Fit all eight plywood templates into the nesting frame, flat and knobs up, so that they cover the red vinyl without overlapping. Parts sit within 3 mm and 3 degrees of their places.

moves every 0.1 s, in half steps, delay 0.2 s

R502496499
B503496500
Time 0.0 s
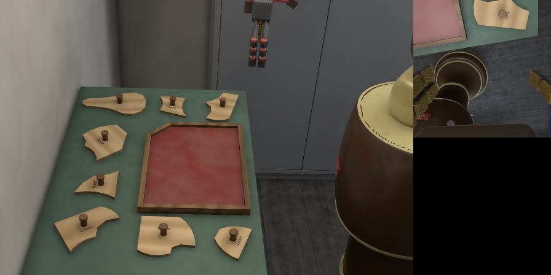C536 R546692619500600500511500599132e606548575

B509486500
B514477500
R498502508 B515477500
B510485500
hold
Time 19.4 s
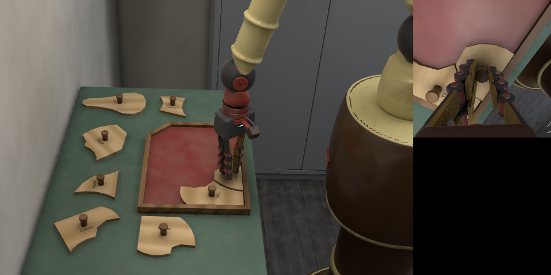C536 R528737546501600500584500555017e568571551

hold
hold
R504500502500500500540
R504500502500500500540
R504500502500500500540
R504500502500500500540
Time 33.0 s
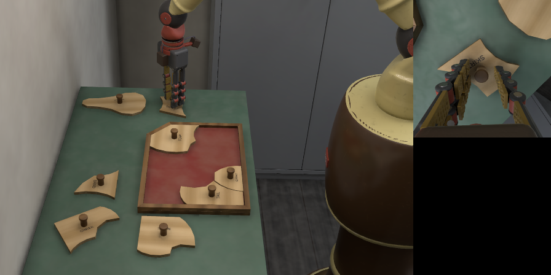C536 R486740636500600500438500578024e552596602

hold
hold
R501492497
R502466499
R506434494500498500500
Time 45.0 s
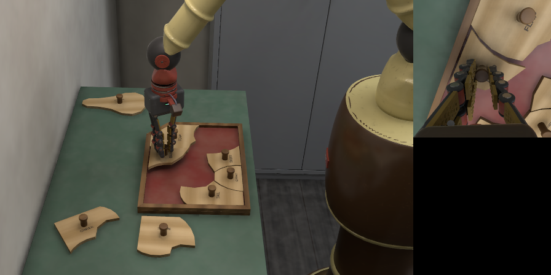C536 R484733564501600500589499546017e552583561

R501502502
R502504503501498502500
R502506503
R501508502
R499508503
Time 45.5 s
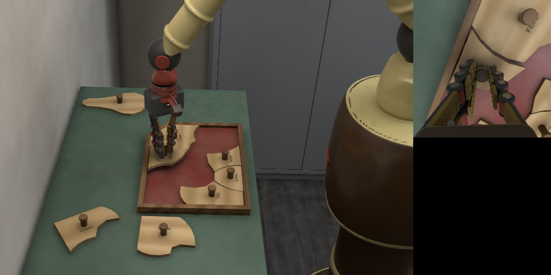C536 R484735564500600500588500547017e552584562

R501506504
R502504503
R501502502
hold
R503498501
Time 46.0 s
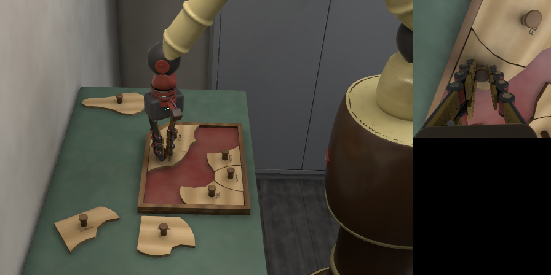C536 R484737564500600500588500547017e550586562

hold
R503498501498500501540
R504498502498500501540
R504498502500502500540
R501498502500502500540
R501496502500500500536
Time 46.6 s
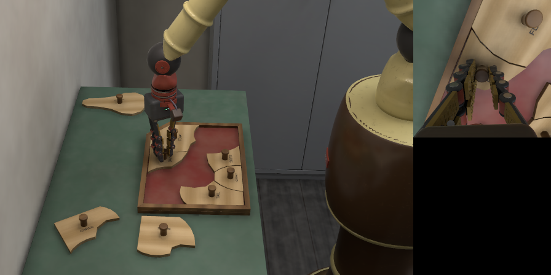C536 R484738564500600500588500547024e550586562

hold
hold
hold
hold
hold
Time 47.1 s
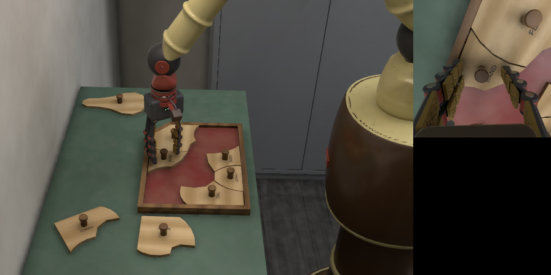C536 R484737564500600500588500547060e550586562

R501492502
R500470500
R496446491
R476440461498508501500
R454452430500516500500
R438472409500520500500
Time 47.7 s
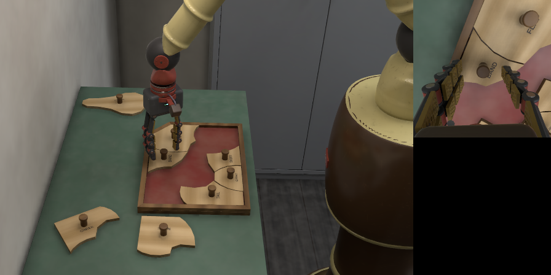C536 R482730563500600500589500546060e553581560

R432490401500524500500
R431498399499526498500
R432496401498526501500
R433494403498526501500
R435492402498526501500
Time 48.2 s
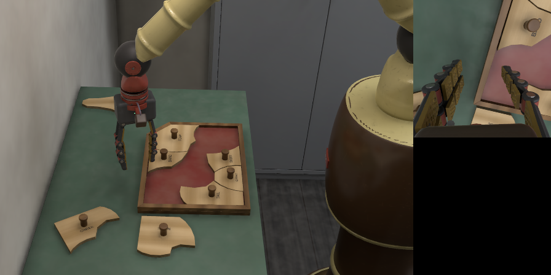C536 R464726537501600501597499526060e545591546

R435494402498526504500
R434498404498524504500
R443508418498520501500
R456520433498516501500
R475528462498510504500
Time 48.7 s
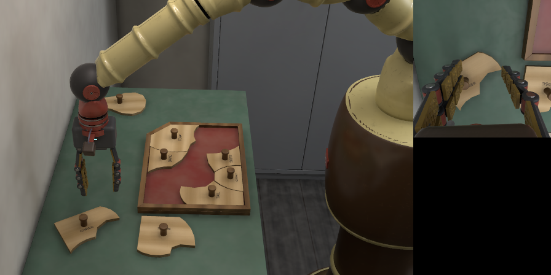C536 R445726510501600501600499502060e536611532

R490526485498504504500
R500514500
hold
hold
hold
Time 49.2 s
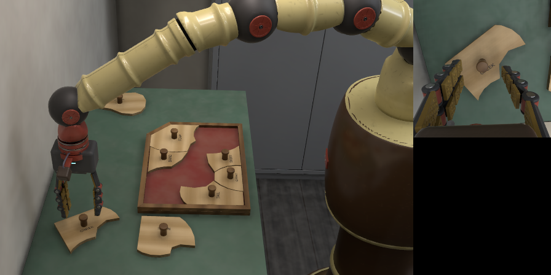C536 R439732503500600500600500496060e533620529

R502520503500500500460
R502540503500500500460
R504540502500500500460
R503520501
R504504502500500500460
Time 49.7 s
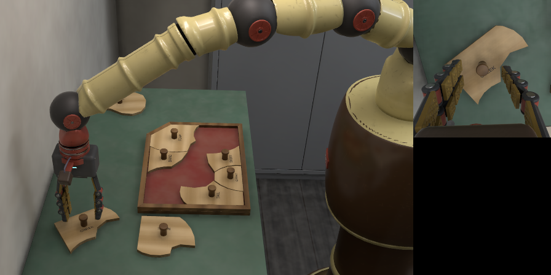C536 R439739503501600500600499496059e532625529

R505496504500500500460
R504494502498500501460
hold
hold
hold
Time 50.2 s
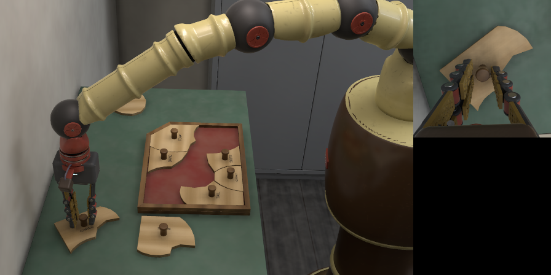C536 R439740503500600500600500496020e532625529

hold
R504492502
R504468502
R506438506500496500500
R525414519500482500500
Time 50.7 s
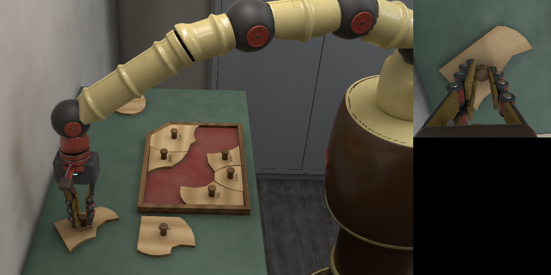C536 R439740503500600500600500496018e532624529

R550412536500464500500
R575440556500446500500
R594476570502432499500
R602498574502428496500
R600498575502428496500
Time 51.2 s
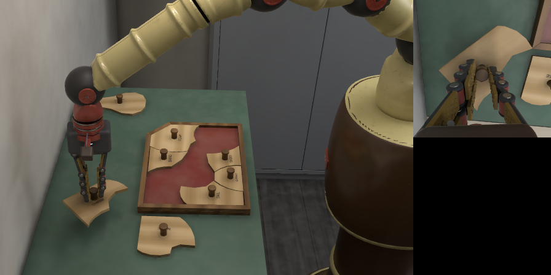C536 R452723512499600499596501528018e543596535

R601498577502428499500
R599502573502432499500
R582520558501456497500
R556540542501480497500
R529546522
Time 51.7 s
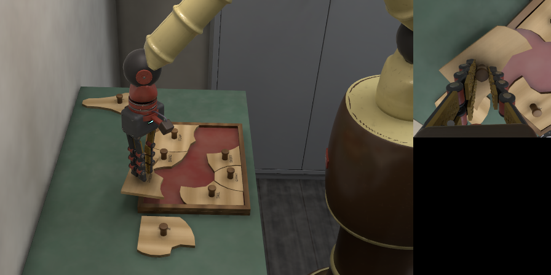C536 R478724531499600499560501580018e554581545

R510536508
R502518503
R504502502
hold
hold
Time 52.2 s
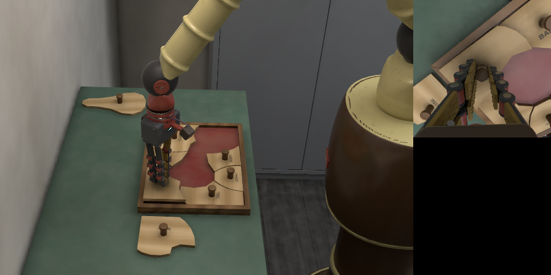C536 R484734535501600500556500583018e552584546

R503498501
R503500501
R503502501
R503504501
R503508501501498502500
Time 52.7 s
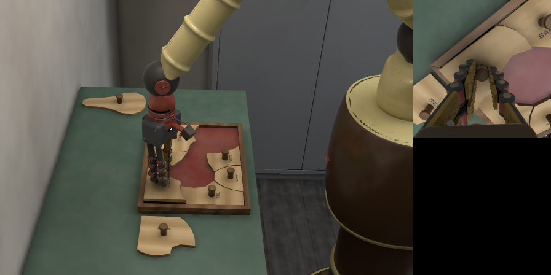C536 R484734535500600500556500583018e552584545

R501508502
R504506502
R504504502
Re481506501
R501498502
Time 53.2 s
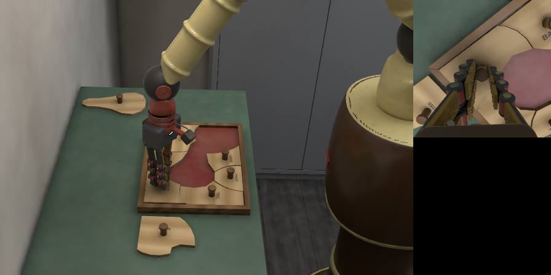C536 R484736535500600500555500583018e552586545

hold
hold
R503496501500500500540
R503496501500500500540
R504496502498500501540
R504496502498500501540
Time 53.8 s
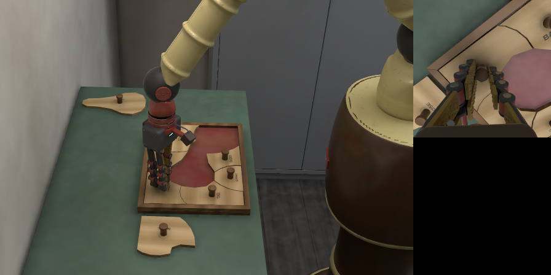C536 R484737535500600500555500583018e551586545

R502496503500500500539
R501498502
hold
hold
hold
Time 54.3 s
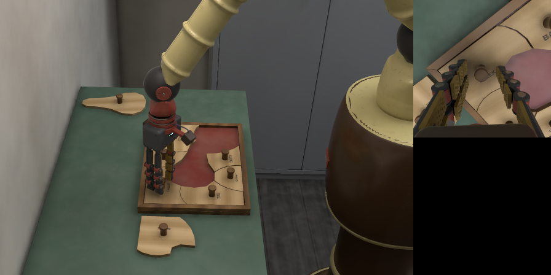C536 R484737535500600500555500583053e551586545

hold
R503492501
R503468498
R504444488
R507442450
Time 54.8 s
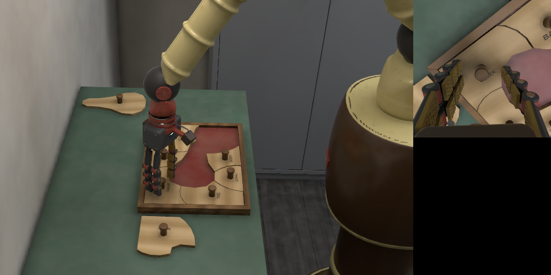C536 R484735534500600500555500583060e552584545

R511456408
R515476385
R514492380
R512510396499498498500
R510520417
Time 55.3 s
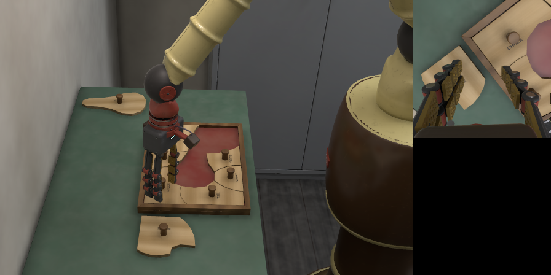C536 R486726510500600501555500583060e557580533

R507524450
R504526478
R502516496
hold
hold
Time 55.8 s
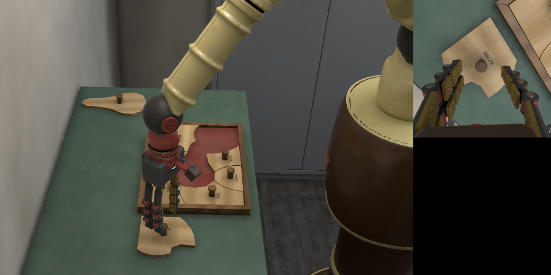C536 R488733497501600501555499584060e555587525

hold
R503520501500500500460
R503540501500500500460
R503538501500500500460
R500520500
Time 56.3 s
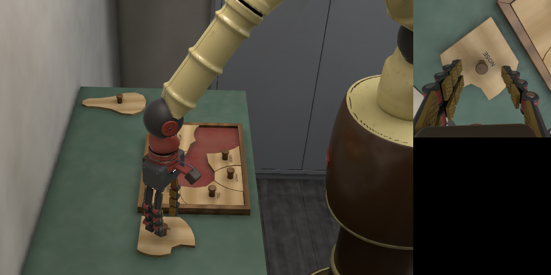C536 R488737497501600500555499584060e553590524

R504506502498500501460
R505498504498500501460
R502494503500500500461
R501496502500500500500
hold
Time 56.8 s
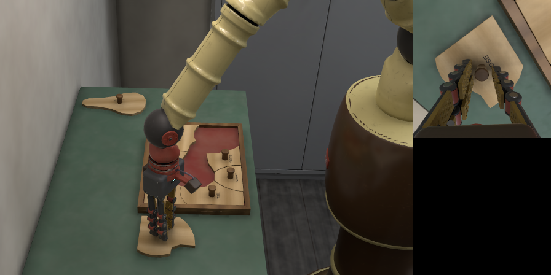C536 R488740497500600500555500584021e552591524

hold
hold
R504494502
R504470502
R503438505500502500500
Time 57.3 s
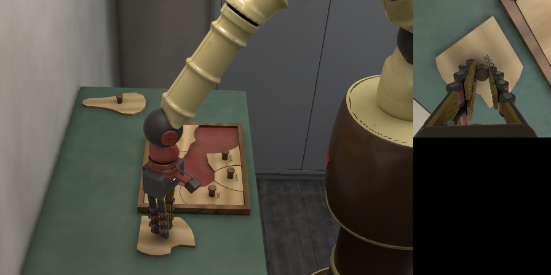C536 R488740497500600500554500584018e553591524

R510414527500512500500
R523414559500524500500
R532444592500542500500
R539478613501558497500
R542498621501564497500
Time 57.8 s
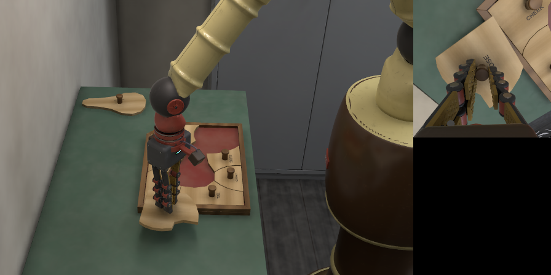C536 R492723509499600499569501572018e561576533

R540498622502564499500
R543498623502564499500
R545496622502564499500
R545498622502564499500
R543498623503566501500
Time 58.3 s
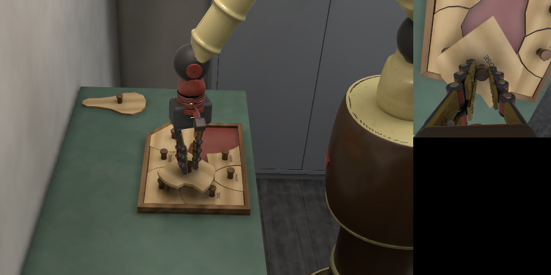C536 R503723541500600499598500520018e566569550

R541498624502566499500
R541496624502564499500
R543498623502560499500
R542502618502552499500
R535522597502534499500
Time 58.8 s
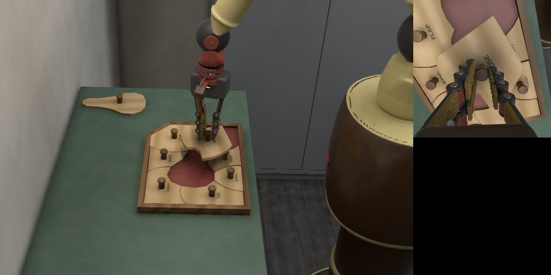C536 R515723574500600499592500461018e572565567

R523540571504514499500
R511546538504504499500
R503538512
R503520501
hold
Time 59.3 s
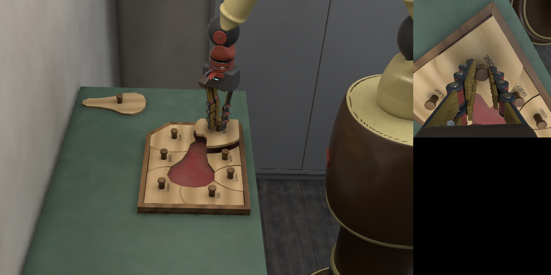C536 R520732590501600499585499447018e569571577

hold
hold
R501500502
R499502503501498502500
R501504502
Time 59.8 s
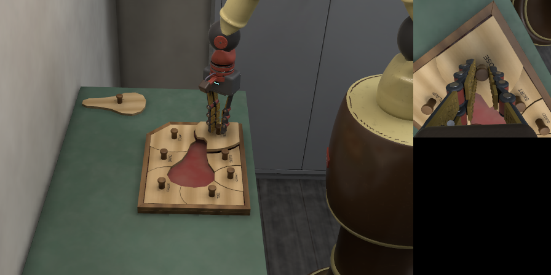C536 R521733590500600500585500447018e569571577

R503504501
R503506501
R503508501
R503508501
R503506501
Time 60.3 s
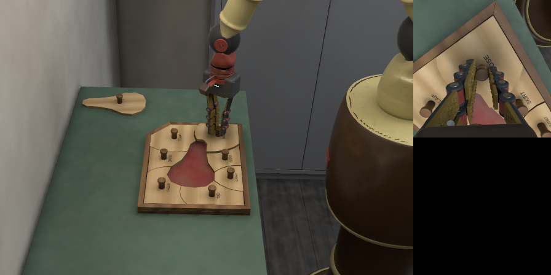C536 R520736590500600500585500448018e567573577

hold
hold
R503500501500498500540
R503500501500498500540
R503500501500500500540
R503500501500500500540
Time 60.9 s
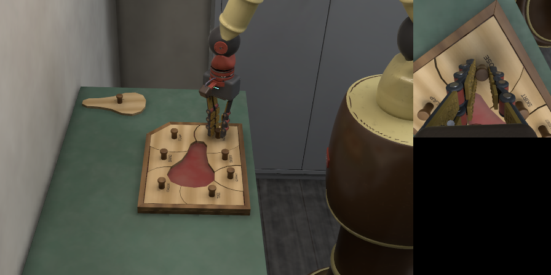C536 R520737590500600501586500448018e567574577

R503500501500500500540
R502496499498500501536
hold
hold
hold
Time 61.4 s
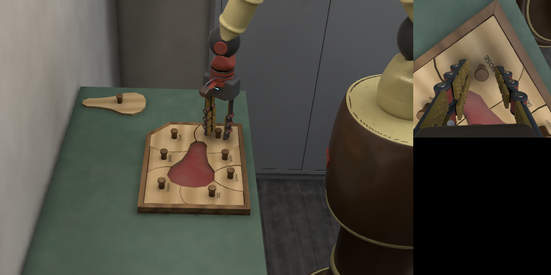C536 R520737590500600500586500448049e567574577

R501498502
R501492502
R498466504
R485440510500496500500
R447442533500480500500
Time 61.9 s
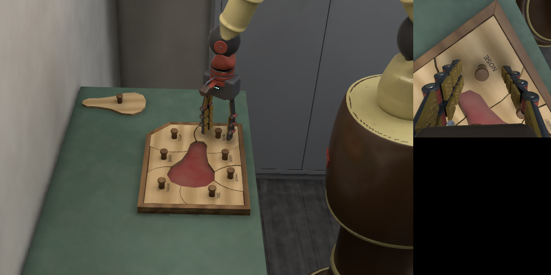C536 R520734590500600500586500448060e568572577

R411462557500462500500
R389484569502448499500
R384494572502440499500
R386496571500438500500
R389494571499438503500
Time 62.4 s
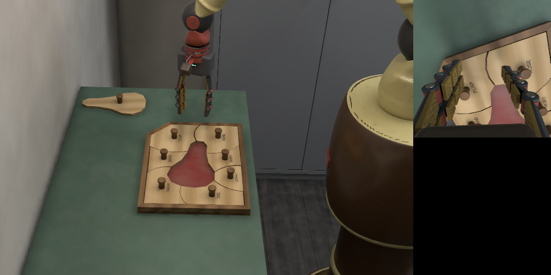C536 R496726605500600500599500483060e561576583

R389494571501438502500
R388494570502436503500
R385496569502436503500
R389498569501440502500
R403506560501450502500
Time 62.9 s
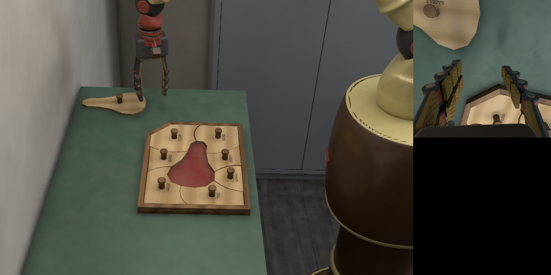C536 R465726625501600499591500542060e546597594

R418514550502460503500
R447524533502474503500
R474530515501488504500
R494520502
R502504499502500503500
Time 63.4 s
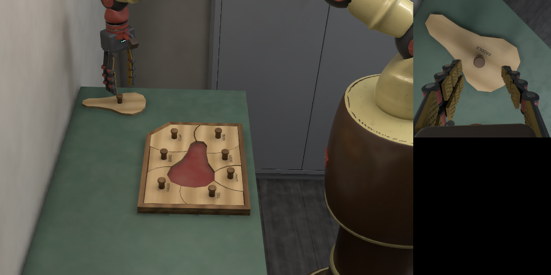C536 R446732637501600499572500569060e536622600

hold
hold
R501496497
hold
R502496496
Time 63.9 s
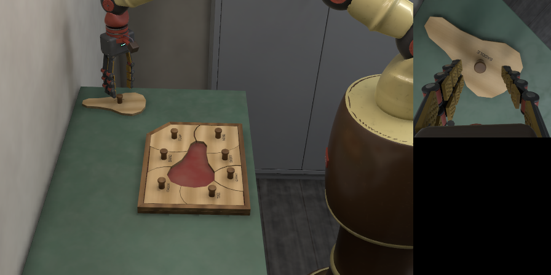C536 R446733637500600500572500569060e536622600

R503494493
hold
hold
hold
R502520499500500500460
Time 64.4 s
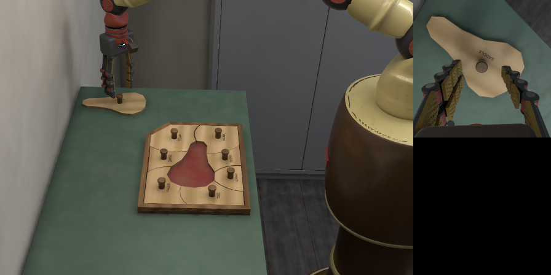C536 R445732636500600500572500569060e536622600

R502540499500500500460
R503540498500500500460
R503520498
R505506497
R505498497500500500460
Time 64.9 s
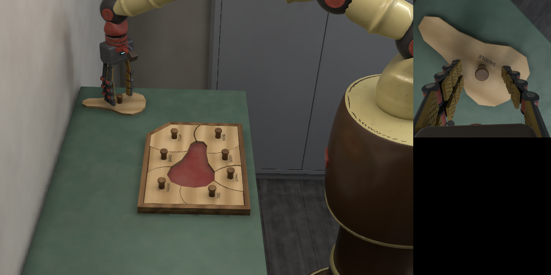C536 R445740637500600499572500569056e535628600

R503494498500500500460
R503496498500500500460
hold
hold
hold
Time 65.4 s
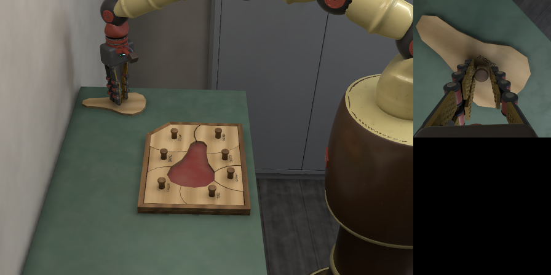C536 R445741637500600499572500569019e535628600

R503490498
R503466498
R506436494
R519414475500512500500
R539412450500528500500
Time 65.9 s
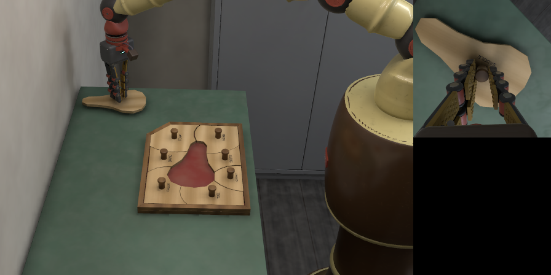C536 R445734636500600499572500569018e536623600

R558440421502548499500
R572476402499564498500
R578498393498570497500
R576498394499572498500
R577496396499572498500
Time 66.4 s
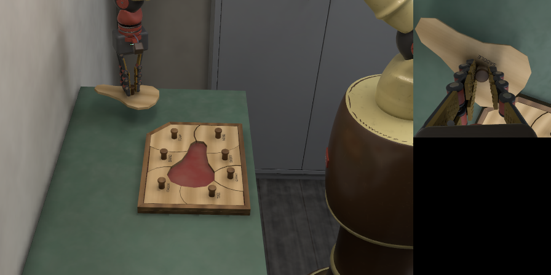C536 R461723615499600500596501528018e545595588

R577496396497572499500
R577496396497572499500
R577496396498572497500
R577496396498572497500
R577498396499572498500
